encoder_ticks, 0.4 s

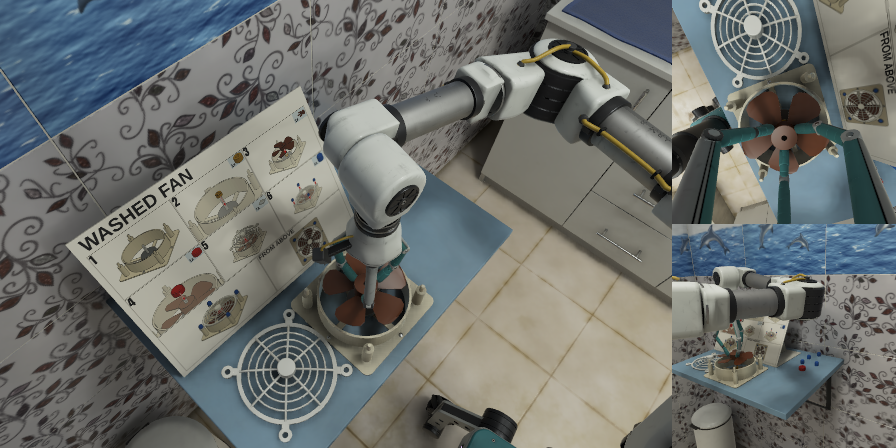R joints 89 32 -79 101 -93 99 -53, 482 -42 86, 0 0 -100, 52 -86 0, 35, tips 0 -23 199, 21 12 199, -21 13 199. Torso joints 313. Base. Camera 347 270 829, 28 -44 -85, -83 -56 2
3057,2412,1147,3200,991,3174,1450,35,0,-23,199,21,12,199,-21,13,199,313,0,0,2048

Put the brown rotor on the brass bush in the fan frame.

3057,2406,1143,3197,987,3176,1452,20,0,-17,197,12,7,196,-13,8,197,313,0,0,2048
